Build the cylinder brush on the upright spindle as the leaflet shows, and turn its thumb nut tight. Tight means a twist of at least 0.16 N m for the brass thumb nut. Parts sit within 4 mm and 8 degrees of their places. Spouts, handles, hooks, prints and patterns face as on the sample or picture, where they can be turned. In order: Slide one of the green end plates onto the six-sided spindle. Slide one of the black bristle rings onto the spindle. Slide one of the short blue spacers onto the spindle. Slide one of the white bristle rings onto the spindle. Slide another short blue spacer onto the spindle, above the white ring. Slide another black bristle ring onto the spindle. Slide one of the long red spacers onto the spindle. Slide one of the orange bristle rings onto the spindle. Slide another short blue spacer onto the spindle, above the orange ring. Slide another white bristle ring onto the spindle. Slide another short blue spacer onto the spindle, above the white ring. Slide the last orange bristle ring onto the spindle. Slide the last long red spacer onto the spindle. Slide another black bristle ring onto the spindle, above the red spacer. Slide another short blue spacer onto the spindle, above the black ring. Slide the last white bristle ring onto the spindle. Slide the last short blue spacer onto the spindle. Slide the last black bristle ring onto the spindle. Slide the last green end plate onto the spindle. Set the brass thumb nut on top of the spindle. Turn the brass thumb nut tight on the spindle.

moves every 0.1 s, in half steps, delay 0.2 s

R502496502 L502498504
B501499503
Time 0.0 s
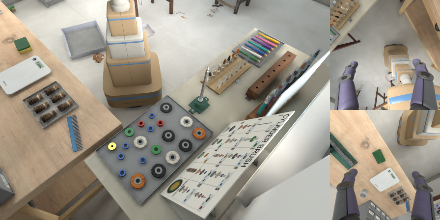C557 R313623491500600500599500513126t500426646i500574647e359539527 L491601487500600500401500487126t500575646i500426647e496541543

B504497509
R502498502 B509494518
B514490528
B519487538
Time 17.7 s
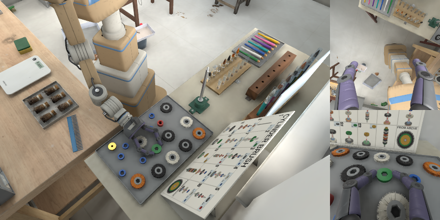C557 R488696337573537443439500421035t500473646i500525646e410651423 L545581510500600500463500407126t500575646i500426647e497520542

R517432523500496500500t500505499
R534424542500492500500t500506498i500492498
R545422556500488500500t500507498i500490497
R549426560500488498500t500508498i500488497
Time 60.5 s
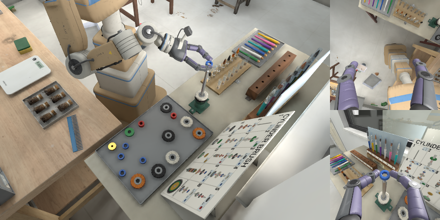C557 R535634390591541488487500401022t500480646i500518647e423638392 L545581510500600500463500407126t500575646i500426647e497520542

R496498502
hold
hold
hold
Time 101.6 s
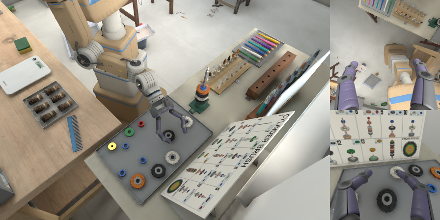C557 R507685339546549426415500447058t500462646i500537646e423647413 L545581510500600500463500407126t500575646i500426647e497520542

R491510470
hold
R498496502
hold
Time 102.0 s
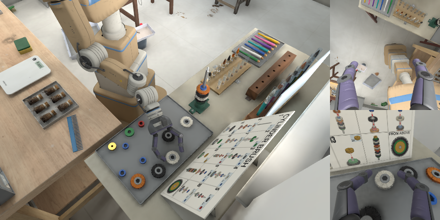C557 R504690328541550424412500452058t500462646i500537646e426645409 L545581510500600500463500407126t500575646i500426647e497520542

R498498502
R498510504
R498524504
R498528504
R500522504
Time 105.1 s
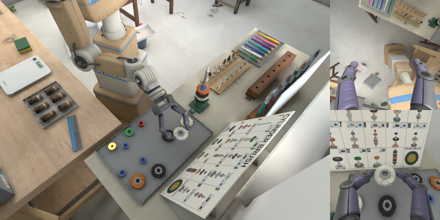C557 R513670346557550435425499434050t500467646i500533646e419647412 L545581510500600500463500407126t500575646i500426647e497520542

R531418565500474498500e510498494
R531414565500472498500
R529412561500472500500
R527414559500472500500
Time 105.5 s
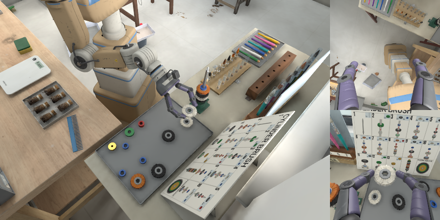C557 R520654360568550446438500421050t500467646i500533646e420647411 L545581510500600500463500407126t500575646i500426647e497520542

R529420561500472500500
R531434567500472500500
R535454576500474500500
R536478578500478498500
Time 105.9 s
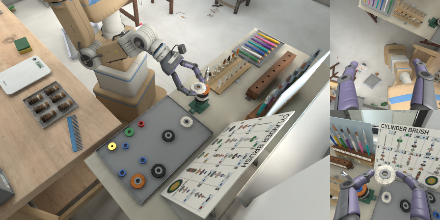C557 R526637373577550461455500411050t500467646i500533646e431646418 L545581510500600500463500407126t500575646i500426647e497520542

R535494570500482498500
R525504555500486500500e508498506
R514504535
hold
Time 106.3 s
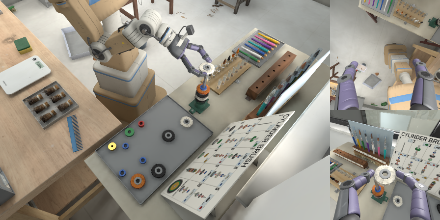C557 R534634388582550472468500405050t500467646i500533646e435645423 L545581510500600500463500407126t500575646i500426647e497520542

hold
hold
hold
hold
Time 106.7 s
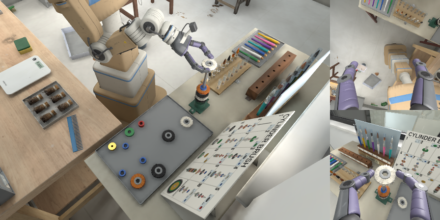C557 R535634391582550474470500404050t500467646i500533646e435645423 L545581510500600500463500407126t500575646i500426647e497520542

R500496502
hold
hold
hold
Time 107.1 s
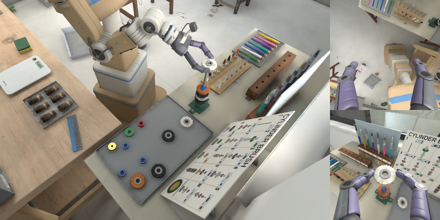C557 R535634391582550474470500404050t500467646i500533646e435645422 L545581510500600500463500407126t500575646i500426647e497520542

R498504502500502498500
R498514504500506498500
R496520502500506500500
R496524500
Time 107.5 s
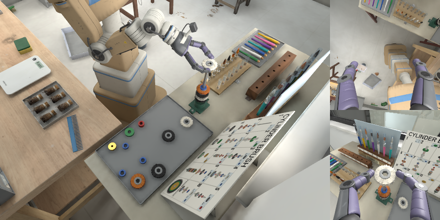C557 R535636391582550473469500405050t500467646i500533646e433646419 L545581510500600500463500407126t500575646i500426647e497520542

R498524502
R498522502
R498526502
R498536502
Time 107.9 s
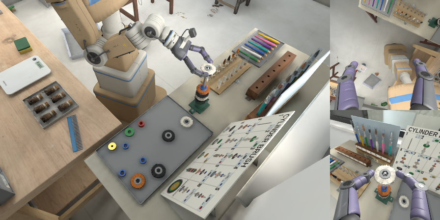C557 R535641391582550472467500405050t500467646i500533646e429646418 L545581510500600500463500407126t500575646i500426647e497520542

R498556502e478506501
R498570502e474506501
R498572502
R498568502
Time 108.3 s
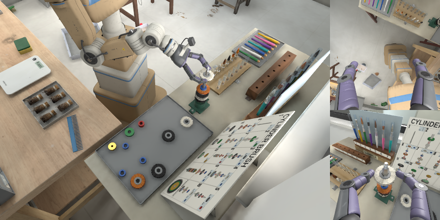C557 R535652391582550472467500405050t500467646i500533646e425648418 L545581510500600500463500407126t500575646i500426647e497520542

R498548502
R498530502t500507499i500490499
R498512502t500502500i500496500
Rt500499500i500501500
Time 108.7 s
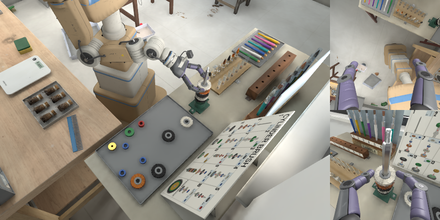C557 R535664391582550472468500405050t500467646i500533646e422649420 L545581510500600500463500407126t500575646i500426647e497520542

Rt500497500i500503500
Rt500495500i500505500
Rt500493500i500506500
Rt500495500i500504500
Rt500498500
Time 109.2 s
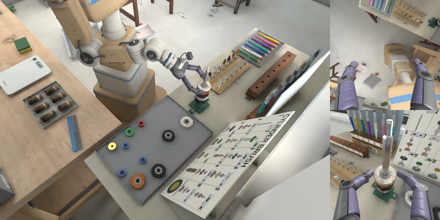C557 R535665391582550472468500405058t500463646i500537647e421649420 L545581510500600500463500407126t500575646i500426647e497520542

hold
hold
R478492509
R453488514t500506500i500494500
R430488509t500512500i500488500
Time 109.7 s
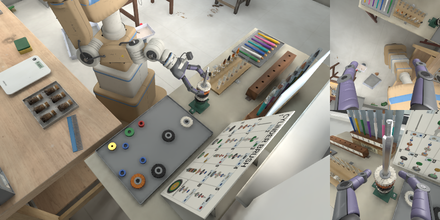C557 R535664391582550472468500405064t500459646i500540647e420649420 L545581510500600500463500407126t500575646i500426647e497520542

R416492494498498498500t500512500i500488500e420506490
R411504468498494496500t500511500i500489500
R412516444498492496500t500504499i500494499
R415522434500492498500t500503500i500496500
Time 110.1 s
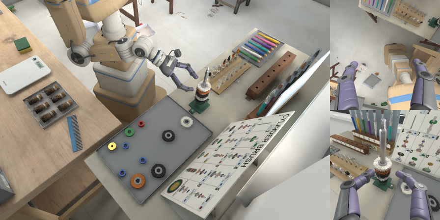C557 R520663391583549472468499405042t500471646i500530647e404650419 L545581510500600500463500407126t500575646i500426647e497520542

R417524432500490498500t500504499i500495499
R417528430500490496500t500500501i500500501
R415530430500492496500t500503499i500495499
R417530434498492496500t500499500i500501500
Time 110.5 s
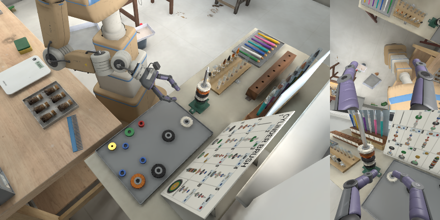C557 R502668377585547477474500403031t500476646i500524646e386644408 L545581510500600500463500407126t500575646i500426647e497520541

R421532434498492496500
R419536432498492496500
R419538434498492496500
R419538436498492496500
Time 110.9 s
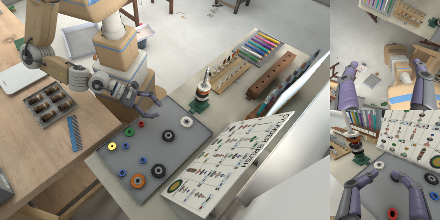C557 R485675363588545482480500402031t500476646i500524646e374637402 L545581510500600500463500407126t500575646i500426647e497520541

R421538436500492498500
R425538436500492498500
R429538439498492496500
R438532449
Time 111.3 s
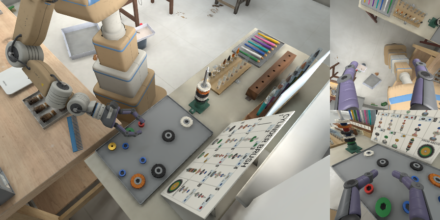C557 R469684349590543488486500401032t500476646i500524646e371631395 L545581510500600500463500407126t500575646i500426647e497520541

R454522464498496498500
R473510483500498500500
hold
hold
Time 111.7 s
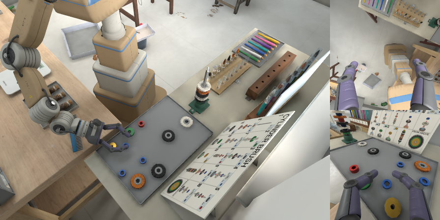C557 R457690339591540491490500400032t500476646i500524646e374627388 L545581510500600500463500407126t500575646i500426647e497520542

hold
hold
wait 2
R500496504
hold
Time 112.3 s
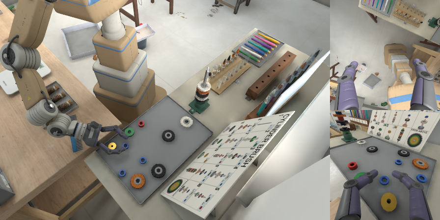C557 R457691339591541491490500401032t500476646i500524646e374627388 L545581510500600500463500407126t500575646i500426647e497520542

hold
R500496502
R500498502
R498512502
R498526502
R498530502
R498524502
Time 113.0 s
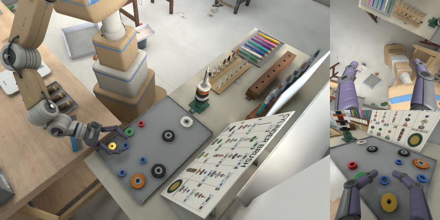C557 R457693339591541491490500400032t500476646i500524646e377628388 L545581510500600500463500407126t500575646i500426647e497520542

hold
R498500504
R498500504
Rt500504500i500496500
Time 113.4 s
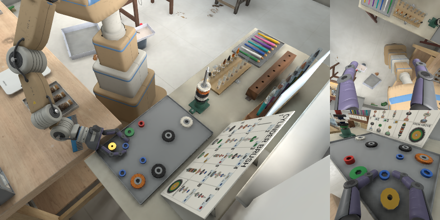C557 R457697339591540491490500400032t500475646i500524646e379629387 L545581510500600500463500407126t500575646i500426647e497520542

hold
Rt500504500i500496500
Rt500505500i500496500
Rt500505500i500496500
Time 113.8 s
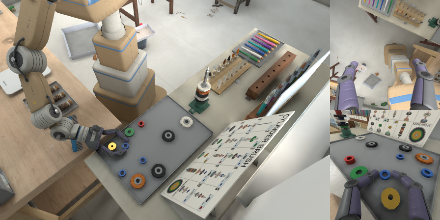C557 R457697339591540491490500400027t500477646i500521646e379629387 L545581510500600500463500407126t500575646i500426647e497520541

Rt500506500i500496501
Rt500507499i500496500
Rt500505498i500497499
Rt500507497i500492496
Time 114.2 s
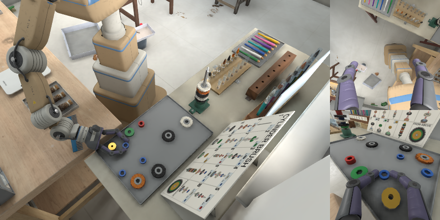C557 R457697339591540491490501400023t500479647i500518647e379629387 L545581510500600500463500407126t500575646i500426647e497520541

Rt500510496i500487495
hold
Rt500511496i500489496
hold
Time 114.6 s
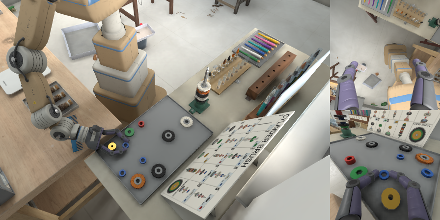C557 R457697339591540491490501400021t500479646i500516646e380629387 L545581510500600500463500407126t500575646i500426647e497520541

hold
R498492502
R498484502
R502464502t500509498i500491497
R510444506t500506498i500494498
R533434520498504500500t500504499i500495499e465494520
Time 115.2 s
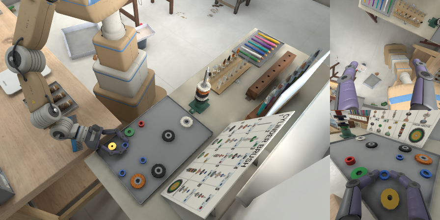C557 R457694339591541491490500401021t500480646i500517646e377628388 L545581510500600501463500407126t500575646i500426647e497520541

R561428531500508500500
R578430536500510498500t500505499i500493498
R588430538500510498500t500504499i500493498
R590432540500510498500
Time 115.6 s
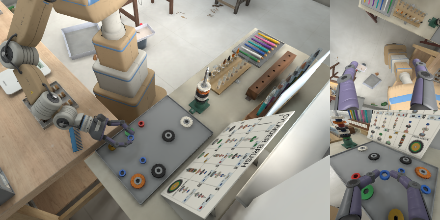C557 R468681344590541487485500401022t500480646i500518647e372629393 L545581510500600500463500407126t500575646i500426647e497520542

R588432540500512500500
R586432542500512500500
R584432544500510500500
R582432548498510500500
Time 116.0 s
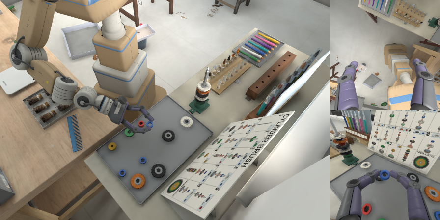C557 R487667351589541479477500403022t500480646i500518647e377635396 L545581510500600500463500407126t500575646i500426647e497520542

R580432550498510498500
R578430554500510498500
R575428560500510500500
R569428563500510500500
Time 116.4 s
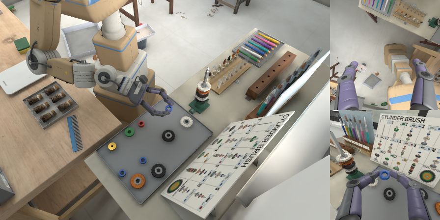C557 R504654361587540473470500405022t500480646i500518647e390640397 L545581510500600500463500407126t500575646i500426647e497520542

R565428565500510500500e589518514
R563432567500510500500e591514522
R565436569500512498500e593508522
R563454569500510498500e584492502
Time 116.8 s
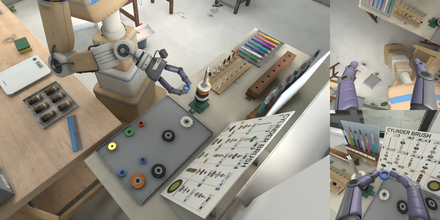C557 R518640374585541466463500407022t500480646i500518647e408644400 L545581510500600500463500407126t500575646i500426647e497520542

R557474565500510500500i500492497e581472470
R549490556500510500500i500493498e586456458
R544504550500510500500e585456472
R532506538500508502500e568468491
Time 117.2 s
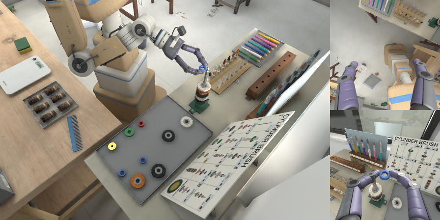C557 R531633387583540461457500410021t500480646i500518646e425640397 L545581510500600500463500407126t500575646i500426647e497520542

R513502521
hold
hold
hold
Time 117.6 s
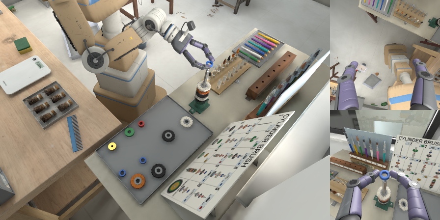C557 R535635391581541458454500411022t500480646i500518646e434635395 L545581510500600500463500407126t500575646i500426647e497520542

hold
hold
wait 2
R496506504
R496518502500498498500
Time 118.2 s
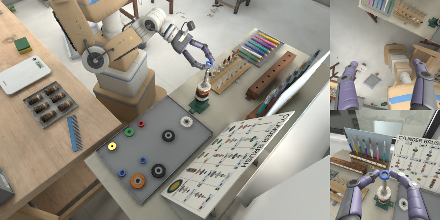C557 R535635391581541458454500411022t500480646i500518646e434635395 L545581510500600500463500407126t500575646i500426647e497520542

R496524502
R496526504
R498524504
R498526502
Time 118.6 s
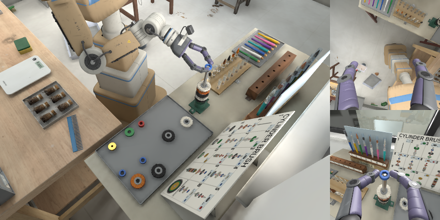C557 R535640391582541459455500411022t500480646i500518646e430638397 L545581510500600500463500407126t500575646i500426647e497520542

R498540502
R498556502e482512509
R496572502e480512509
R496572502e483512511
